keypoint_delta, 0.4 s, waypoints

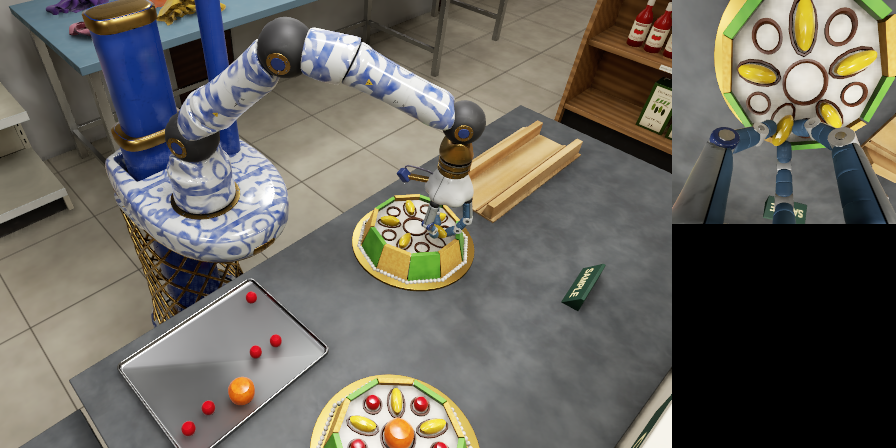R 221 735 765, -1 100 0, 74 1 67, 20, tips 0 -18 147, 16 9 146, -15 9 146. Base. Camera 1675, 1 69 73, 100 -1 0

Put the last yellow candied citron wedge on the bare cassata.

R497512500512500510491500491t500506497i497496498m502495497 B500500499
